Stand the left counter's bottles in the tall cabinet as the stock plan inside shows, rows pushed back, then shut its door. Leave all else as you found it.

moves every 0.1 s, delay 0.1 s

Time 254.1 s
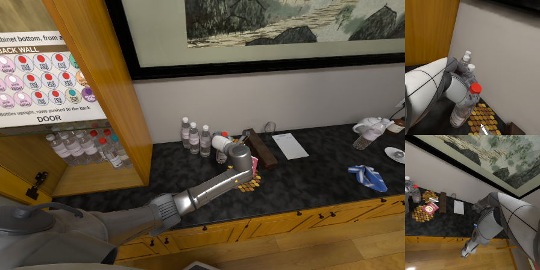C545 R610538299500600500528500596104t509490633i525612635m507613635r489613631e653534223 L526641389531555578593500463022t515470634i526430635m507433634r489453560e466635293 E516545

L457497477500496500500t501478493e471513483
L452497474501496500500t501478493e466513480
L450497473501496500500t501478493e466512477
L450498473500495500500t501478493e467511475
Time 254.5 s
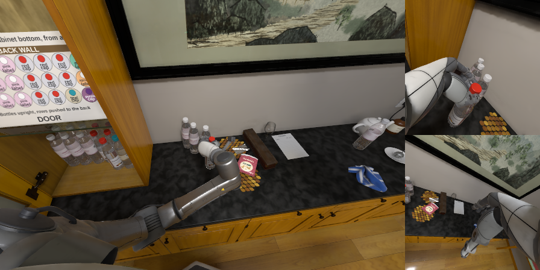C545 R610538299500600500528500596104t509490633i525612635m507613635r489613631e654534223 L508641379528554579595499467022t515470634i526430635m507433634r489453560e454641285 E516545

L450498473500495500500t501478493e467509475
L450498473501495500500t501478493e467507474
L450498473501495500500t501478493e466504473
L450498473500495500500t501478493e467502472
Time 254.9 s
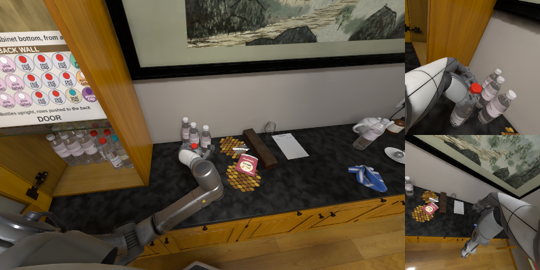C545 R610538299500600500528500596104t509490633i525612635m507613635r489613631e654534223 L487640368523554581596499474022t515470634i526430635m507433634r489453560e439645273 E516545

L449497473500495500500t501478493e467500471
L449497473501495500500t501478493e466499471
L450498473501494500500t501478493e466496470
L450498473500494500500t501478493e466493469
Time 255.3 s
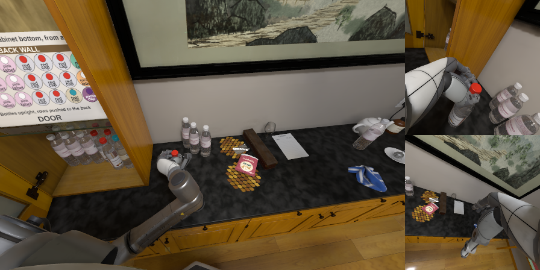C545 R610538299500600500528500596104t509490633i525612635m507613635r489613631e654534223 L466640357517554583598499480022t515470634i526430635m507433634r489453560e423645260 E516545

L450498474500495500500t501478493e465490467
L449498475501495500500t501478493e465488466
L448498475501495500500t501478493e465485467
L447498478500494500500t501478493e466482469
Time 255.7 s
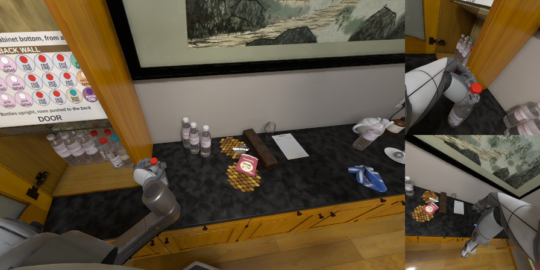C545 R610538299500600500528500596104t509490633i525612635m507613635r489613631e654535223 L444640346512554584599498487022t515470634i526430635m507433634r489453560e408641246 E516545

L447497483500494500500t501478493e471481470
L448497491500494500500t501478493e484486469
L449497500501494500500t501478493e488490478
L450497510501494500500t500478493e485490494
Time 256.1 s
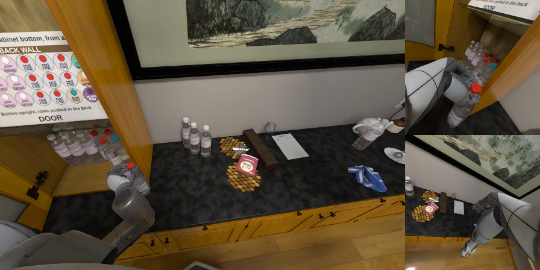C545 R610538299500600500528500596104t509490633i525612635m507613635r489613631e654535224 L422639341506554584600498495022t515470634i526430635m507433634r489453560e396633232 E516545

L451497519500494500500t500478493e483491508
L452497526500494500500t500478493e484493517
L453498529501494500500t500478493e488496520
L452499527t500478493e497500513
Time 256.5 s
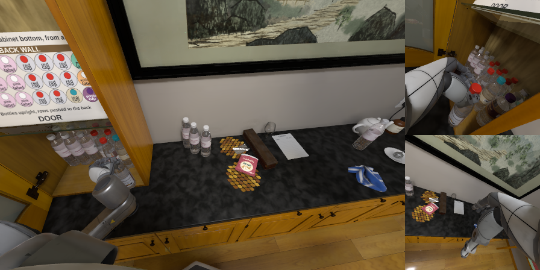C545 R610538299500600500528500596104t509490633i525612635m507613635r489613631e654535224 L401638350500553585600497502022t515470634i526430635m507433634r489453560e388629233 E516545

L451501523t500478493
L449501514500503500500t500478493
L448499504501509500500t500478493e476475482
L449497497501513500500t500478493e477473473
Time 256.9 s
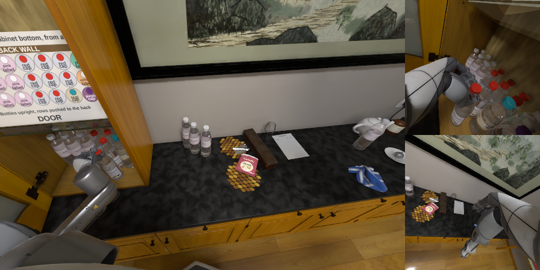C545 R610538299500600500528500596104t509490633i525612635m507613635r489613631e654534223 L380639359501553585600497500022t515470634i526430635m507433634r489453560e383625234 E516545

L454494494501514500500t500478493e476470475
L465494498501512500500t500478493e478472486
L478495506501508500500t500478493e484481500
L488498516501504500500t500478493e491493513
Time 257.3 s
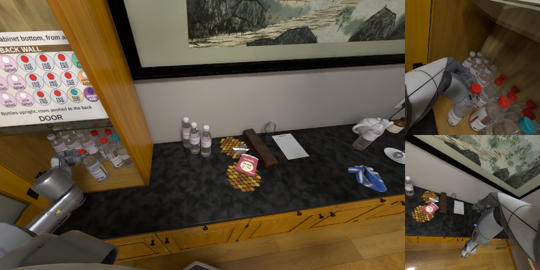C545 R610538299500600500528500596104t509490633i525612635m507613635r489613631e655535224 L364638359518553583598497481022t515470634i526430635m507433634r489453560e374613226 E516545

L495500525t500478493
L498502526t500478493
L499501523t500478493
L499500517t500478493
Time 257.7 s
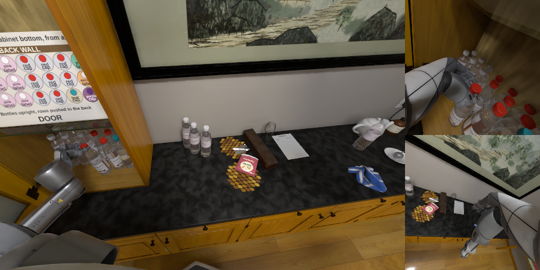C545 R610538299500600500528500596104t509490633i525612635m507613635r489613631e655535223 L361639369520552583598497479022t515470634i526430635m507433634r489453560e371613233 E516545

L499499512t500478493e499501516
L500499510t500478493e498500513
L500500508t500478493
L500500506t500478493
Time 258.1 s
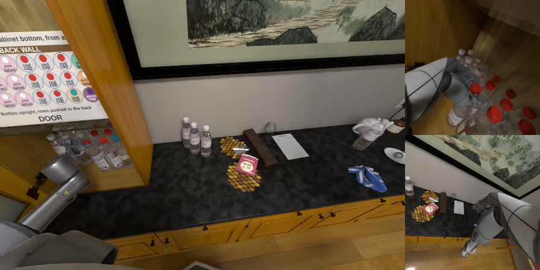C545 R610538299500600500528500596104t509490633i525612635m507613635r489613631e655535223 L361640376519552583598497479022t515470634i526430635m507433634r489453560e371614241 E516545

L500501502t500478493
L501502499t500489497i499506498m500504498
Lt500501500i500501500m500501500
Li500499500m500499500
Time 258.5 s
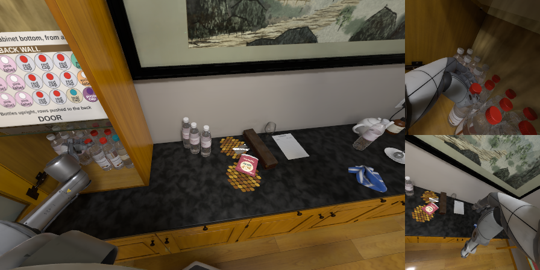C545 R610538299500600500528500596104t509490633i525612635m507613635r489613631e655535223 L361641377519552583598497479022t515470634i526430635m507433634r489453560e372615242 E516545

Li500499500
Lt500499500i500499500m500498500
Lt500500499i500499500
Lt499504500i500495500m500495500
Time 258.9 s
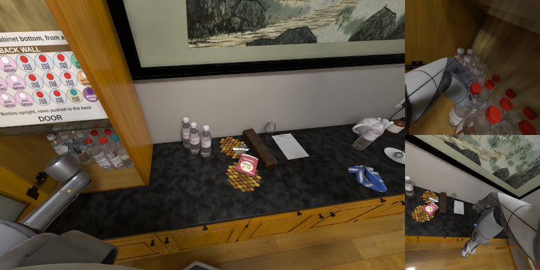C545 R610538299500600500528500596104t509490633i525612635m507613635r489613631e654535224 L361641377519552583598497479026t515472634i526428636m507431634r489453560e372615243 E516545

Lt499507500i500493500m500491501r500502505
Lt499506500
Lt500503500i500497500r500501506
Lt500499500m500498500r500501506
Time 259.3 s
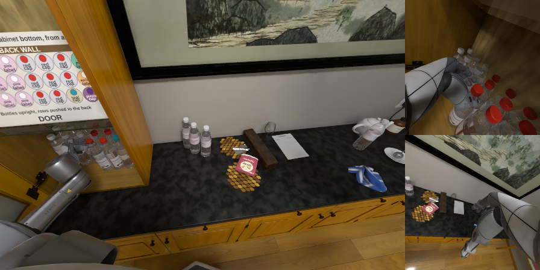C545 R610538299500600500528500596104t509490633i525612635m507613635r489613631e654535224 L361641377519552583598497479040t514478634i526422636m507423635r489455565e372615243 E516545

Lt500499500r500501505
Lr500501504
hold
hold
hold
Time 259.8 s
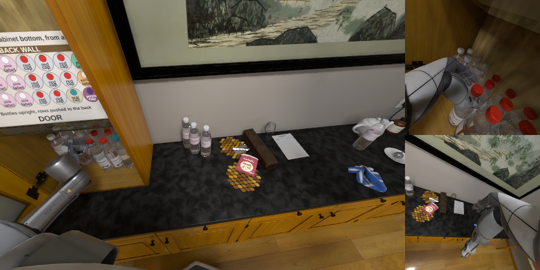C545 R610538299500600500528500596104t509490633i525612635m507613635r489613631e654535224 L361641377519552583598497479039t514477634i526421636m507422635r489456571e372615243 E516545

hold
L501499499
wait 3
L502496489
L506493479
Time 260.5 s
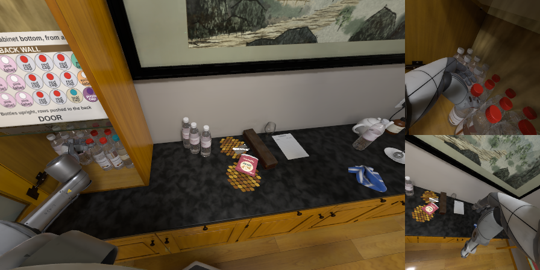C545 R610538299500600500528500596104t509490633i525612635m507613635r489613631e654535224 L361641377519552583598497479039t514477634i526421636m507422635r489456571e372615243 E516545

L515492472499499501500e501497477
L527493471500498501500e505502478
L538495472500498500500e512510481
L546496474500498500500e518516484
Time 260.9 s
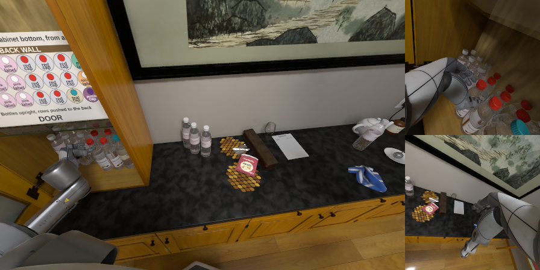C545 R610538299500600500528500596104t509490633i525612635m507613635r489613631e655535224 L368639367517553583598498481039t514477634i526421636m507421635r489456571e373615234 E516545

L550497477500498500500e521518488
L551498478500498500500e524519492
L551498479500498500500e526520494
L551498479500498500500e528521496
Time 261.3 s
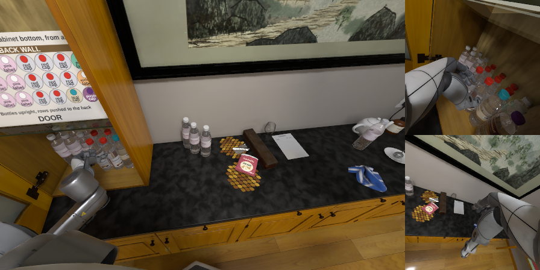C545 R610538299500600500528500596104t509490633i525612635m507613635r489613631e654535224 L388638357514553584599498485039t514477634i526421636m507421635r489456571e382622228 E516545

L551498480500499500500e530522499
L552498482500499500500e533522501
L553498484500498500500e536522504
L554498488e538522508
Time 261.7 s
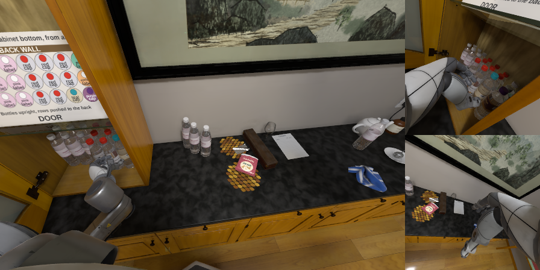C545 R610538299500600500528500596104t509490633i525612635m507613635r489613631e654535224 L409637348511553584599498488039t514477634i526421636m507421635r489456571e395631226 E516545

L552499494500499500500e538522515
L550498502e539521522
L548498513e539519531
L546498523e538516539
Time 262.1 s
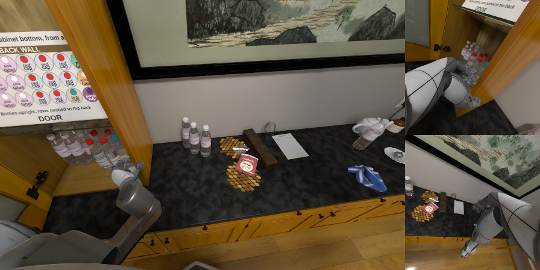C545 R610538299500600500528500596104t509490633i525612635m507613635r489613631e654535224 L431636345508553584600499491039t514477634i526421636m507421635r489456571e411641232 E516545

L543498530e537513544
L540498535499501500500e526507552
L537498537e518502557
L535498538e522499552
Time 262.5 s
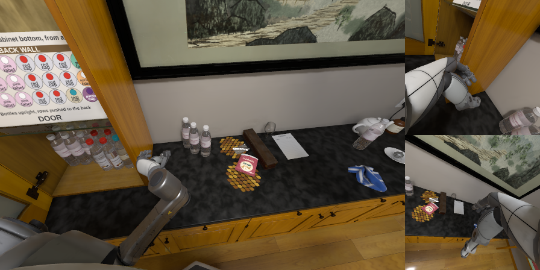C545 R610538299500600500528500596104t509490633i525612635m507613635r489613631e654535224 L451635358509554584600499490039t514477634i526421636m507421635r489456571e425646251 E516545

L535498538500501500500e529498545
L535497539500502500500e531496542
L535497539e531494541
L534497539e530491540
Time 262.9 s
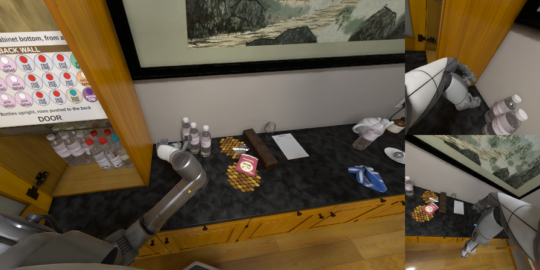C545 R610538299500600500528500596104t509490633i525612635m507613635r489613631e654534223 L467635375509554584599500489039t514477634i526421636m507421635r489456571e437645271 E516545

L534497538e530488538
L532497537500501500500e529486535
L527498531e524487529
L520498523
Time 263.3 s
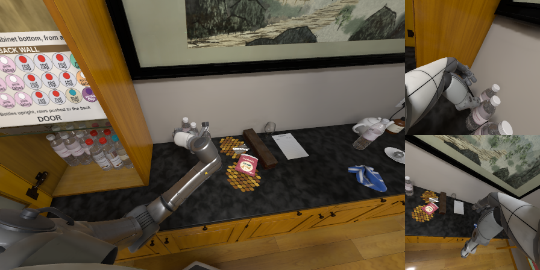C545 R610538299500600500528500596104t509490633i525612635m507613635r489613631e654534223 L482634392509554584599500489039t514477634i526421636m507421635r489456571e450640287 E516545

L510498511500501499500
L502499502
L498499499500501500500
hold
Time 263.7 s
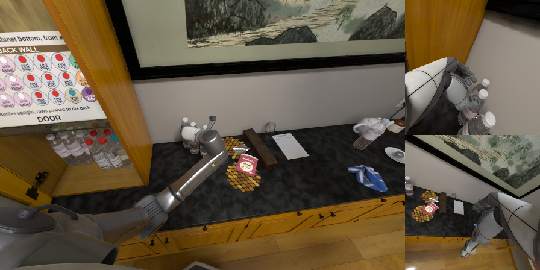C545 R610538299500600500528500596104t509490633i525612635m507613635r489613631e653534223 L488633398510554583599500488039t514477634i526421636m507421635r489456571e454638292 E516545

L498501501
L498508510
L498515520
L497519526
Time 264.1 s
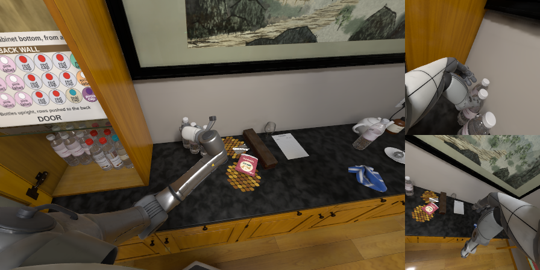C545 R610538299500600500528500596104t509490633i525612635m507613635r489613631e654534223 L488635400510554583599500488039t514477634i526421636m507421635r489456571e454637293 E516545

L497520527t500499500i500502500m500501500
L498516521t500498500
L498510512t501490499i499506499m500505499r500500499
L499504505t500500501i500501500m499500500r500500501
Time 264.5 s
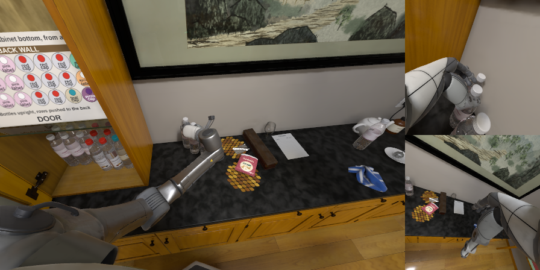C545 R610538299500600500528500596104t509490633i525612635m507613635r489613631e654534223 L487643411510554583599501488038t514477634i526423636m507422635r489456571e456634298 E516545

Lt500493499i500504499m500504499r500500499
Lt499504501i500498501m500499501r500500501
Lt500499500i500501500m500501500
Lt500497501i500504501m500503501
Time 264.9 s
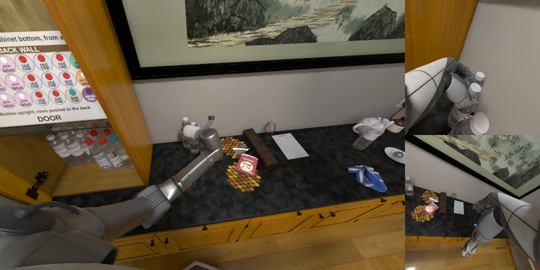C545 R610538299500600500528500596104t509490633i525612635m507613635r489613631e654534223 L487644412510554583599500488031t515473634i525425635m507425635r489456571e456634300 E516545

Lt501495500i500506500m500507500
Lt501495500i500506500m500505500
Lt500500499i500502499m500505500
Lt501495499i500504499m500501500
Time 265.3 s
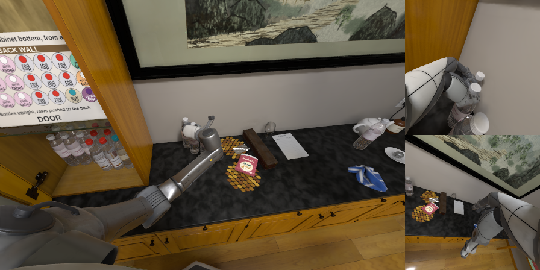C545 R610538299500600500528500596104t509490633i525612635m507613635r489613631e654534223 L487644412510554583599500488026t515472635i526429636m507431636r489456571e456634300 E516545

Lt501486496i499508498m500505498r500500498
Lt502477493i498512497m500508496r500500497
Lt503475492i498513496m500510496r500500497
L498496499t502476493r500500497
L498494499t502477493r500500497
L499490499t502477493r500500497
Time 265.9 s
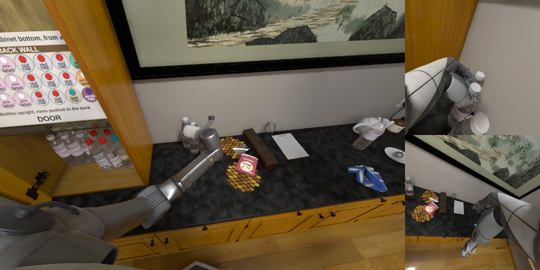C545 R610538299500600500528500596104t509490633i525612635m507613635r489613631e654534223 L487644412510555583599500487022t515469634i526430636m507432635r489456568e456634299 E516545

L499488499t502477492m499509496r500499497e499496505
L499491498t502477492r500499497
L499494498t502477492r500499497
Lt502477493r500499497
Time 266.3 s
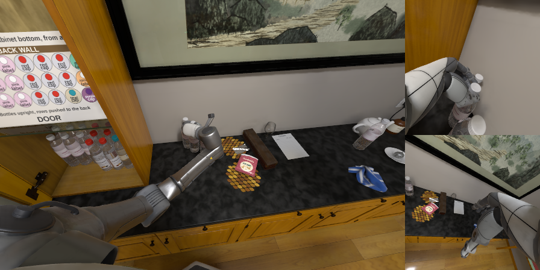C545 R610538298500600500528500596104t509490633i525612635m507613635r489613631e654534222 L487642412510555583599500487022t515469634i526430636m507432635r489455564e456633300 E516545

Lt502477493r500499497
Lt502477493r500499498
Lt502477492r500499499
L498497499t502477492
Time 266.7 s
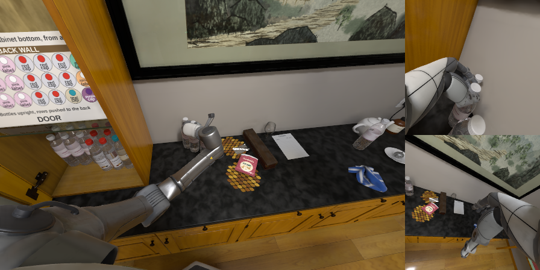C545 R610538299500600500528500596104t509490633i525612635m507613635r489613631e654534223 L487641412510554583599500487022t515469634i526430636m507432635r489454560e456633300 E516545

L497497499t502477492
Lt502477493
L498498498t502477493
Lt502477493
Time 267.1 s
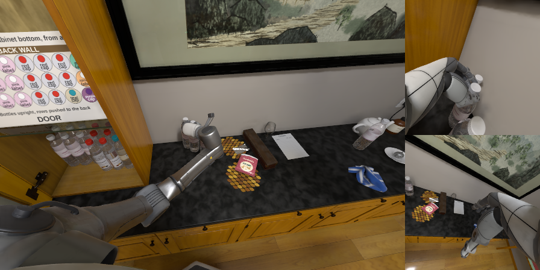C545 R610538298500600500528500596104t509490633i525612635m507613635r489613631e654534223 L487641412510554583599500487022t515469634i526430636m507432635r489453560e455633300 E516545

Lt502477492
L495498493t502477492
L487497482t502477492
L478497470500499500500t502477493
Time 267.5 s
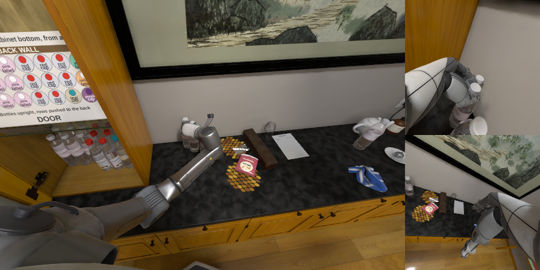C545 R610538298500600500528500596104t509490633i525612635m507613635r489613631e653534222 L486641410510554583599500487022t515469634i526430636m507432635r489453560e455634299 E516545

L471497461t501477493i498513496e477516471
L468497455501499500500t501477493e473516467
L467497453501498500500t501477492e473515464
L467498453t501477492e474513462
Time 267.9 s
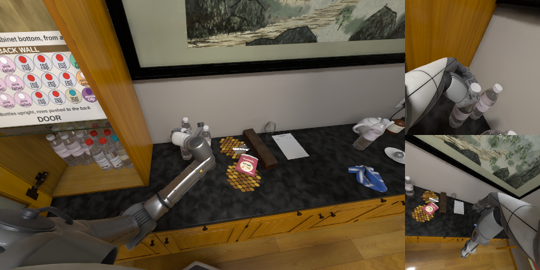C545 R610538298500600500528500596104t509490633i525612635m507613635r489613631e654534223 L474640394510554584599500489022t515469634i525430636m506432635r489453560e445641287 E516545

L467498454500498500500t501477493e474510461
L467498454t501477493e474507460
L466498454500498500500t501477493e474505458
L466498453t501477493i499513496e473503457
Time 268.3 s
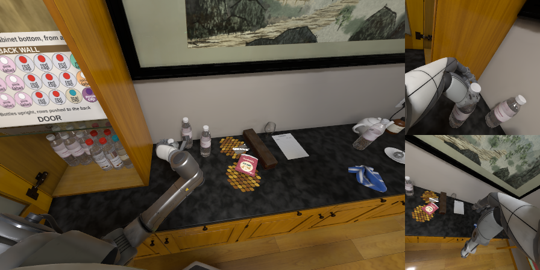C545 R610538299500600500528500596104t509490633i525612635m507613635r489613631e654534223 L460640374508554584600500491022t515469634i525430636m507432635r489453560e433645269 E516545

L465498453501498500500t501477492e472500456
L465498455t501477493e472497455
L464498456500498500500t501477492e471493455
L461498459500498500500t501477493e469488456
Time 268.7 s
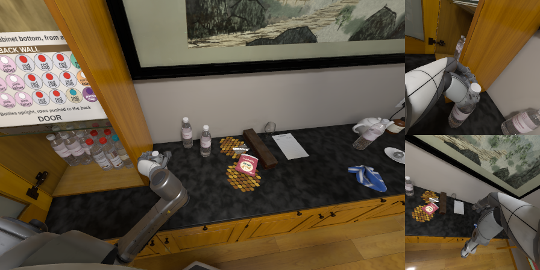C545 R610538299500600500528500596104t509490633i525612635m507613635r489613631e654534223 L446639355507554584600500492022t515470634i526430636m507432635r489453560e421645250 E516545

L458498465t501477493e467485458
L454498473500498500500t501477493e466482463
L449497481t501477493m500508497e465479469
L446497490501498500500t501477493e464477477
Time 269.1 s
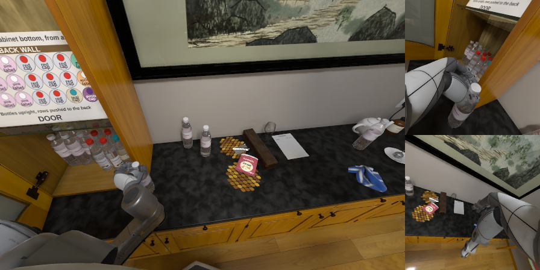C545 R610538299500600500528500596104t509490633i525612635m507613635r489613631e654535224 L427639342505554584600499495022t515470634i526430636m507432635r489453560e407639231 E516545

L445497498501498500500t501477493e465477484
L444497504t501477492e468477490
L444496507500498500500t501477492e470477494
L444496509t501477492
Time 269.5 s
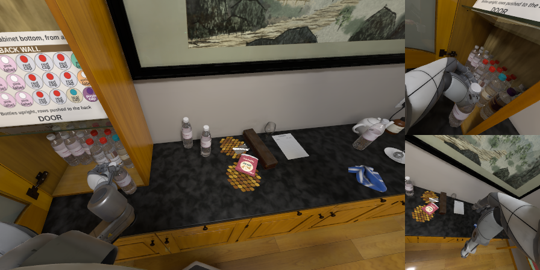C545 R610538299500600500528500596104t509490633i525612635m507613635r489613631e654535224 L404638342504554584600499496022t515469634i526430636m507432635r489453560e392628223 E516545

L445497510t501477493e488488494
L445499510t501477493e490490494
L445501510501500501500t501477493e483484497
L445501510501502501500t501477492e486485497
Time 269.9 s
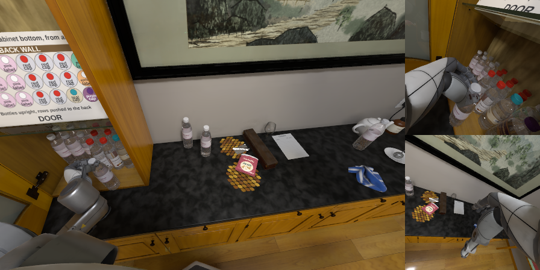C545 R610538299500600500528500596104t509490633i525612635m507613635r489613631e654535224 L380638347504554584600499496022t515469634i526430636m507432635r489453560e383621220 E516545

L446500509501505501500t501477492e490489497
L448498509500507500500t501477492e483482499
L450495510500509500500t501477493e475473503
L458493513501509501500t501477493e476475509
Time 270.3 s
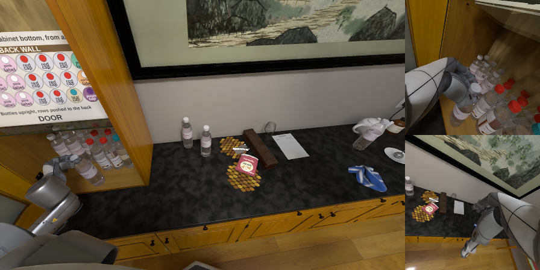C545 R610538299500600500528500596104t509490633i525612635m507613635r489613631e655535224 L358639352512554584599499487022t515469634i526430636m507432635r489453560e376614219 E516545

L471495517501506501500t501477493e482484515
L483498523500503500500t501477492m499509496
L491500528t501477492
L496501527t501477492
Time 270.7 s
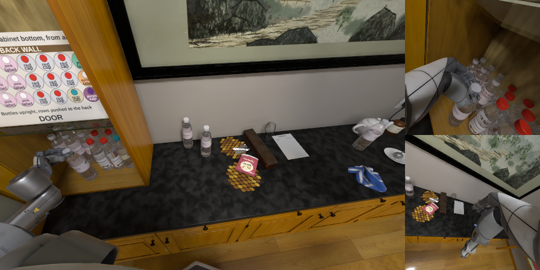C545 R610538299500600500528500596104t509490633i525612635m507613635r489613631e655535224 L348638361519553582598499478022t515469634i526430636m507432635r489453560e368606226 E516545

L498501523t501477493
L498500517501499500500t501477493
L498499513t501477493e500503516
L499499510t501477493e499501513
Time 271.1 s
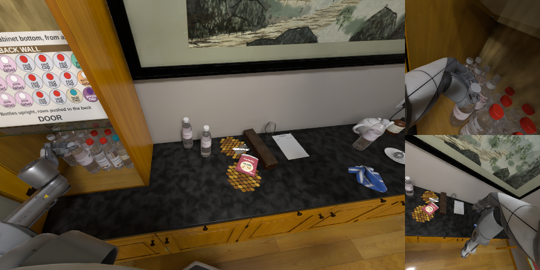C545 R610538299500600500528500596104t509490633i525612635m507613635r489613631e655535223 L346639371518553583598499479022t515469634i526430636m506432635r489453560e368609235 E516545

L499499509t501477493e499501512
L500500505t501477493e500502508
L501500502t501477493m500508497e500501504
L501501499t500488497i499507498m500504498e500500502
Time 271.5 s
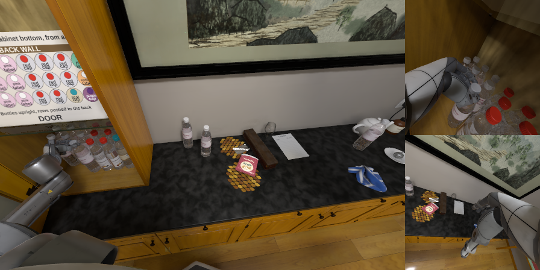C545 R610538299500600500528500596104t509490633i525612635m507613635r489613631e655534223 L346640375518553583598499479022t515470634i526430636m506432634r489453560e367609240 E516545

Lt500499500i500500501m500500501e500500501
Lt500501500i500499500m500499500
hold
L500500499t500500499i500499499m500499499
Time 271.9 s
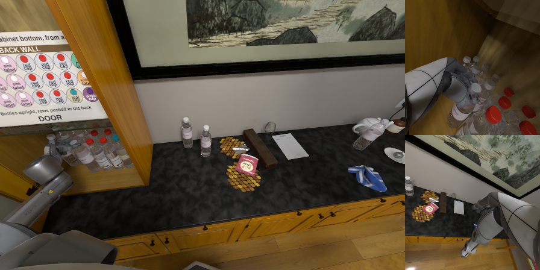C545 R610538299500600500528500596104t509490633i525612635m507613635r489613631e655535224 L345640375518553583598499479026t515472635i526429636m507431635r489453560e367609241 E516545

Lt500500499m500498500
Lt499504500i500495500m500495500
Lt499507500i500493500m500492501r500502505
Lr500503507
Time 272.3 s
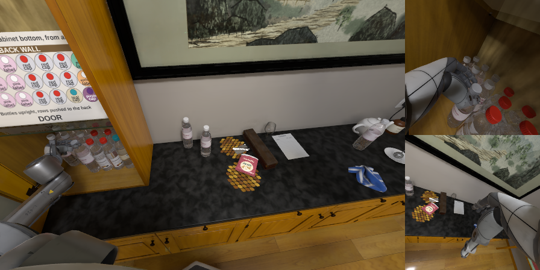C545 R610538299500600500528500596104t509490633i525612635m507613635r489613631e655535224 L345641375518553583598499479031t515474634i526426636m507427635r489453560e367609241 E516545

Lt500503500r500502508
Lm500498500r500501506
Lt500499500i499500500r500500504
hold
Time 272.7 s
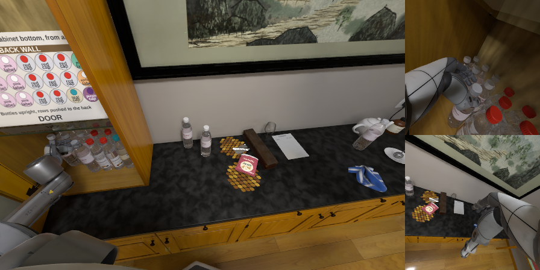C545 R610538299500600500528500596104t509490633i525612635m507613635r489613631e655535224 L345641375518553583598499479041t514478634i526421636m507422635r489456569e367609241 E516545

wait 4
L501499499
hold
hold
hold
L502498489
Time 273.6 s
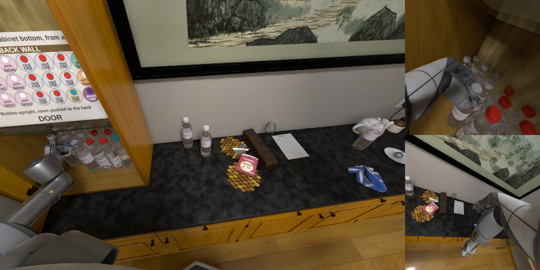C545 R610538299500600500528500596104t509490633i525612635m507613635r489613631e655535224 L346641375518553583598499479040t514478634i525421636m507421635r489456571e367609241 E516545

L505497478499498500500
L513499473500495501500
L524501473500494501500
L537503475500495500500e519518481
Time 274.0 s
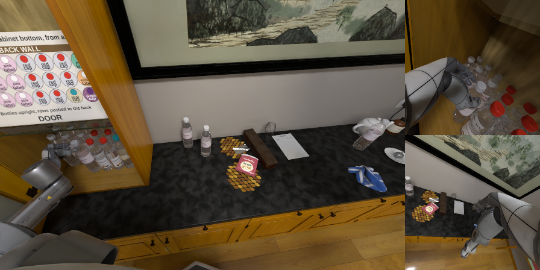C545 R610538299500600500528500596104t509490633i525612635m507613635r489613631e655535224 L348640368515553583598499483040t514478634i525421636m507421635r489456571e369611234 E516545

L547502477500496500500e521518484
L551500480500497500500e522518487
L552498482e521517490
L552497484e521517492
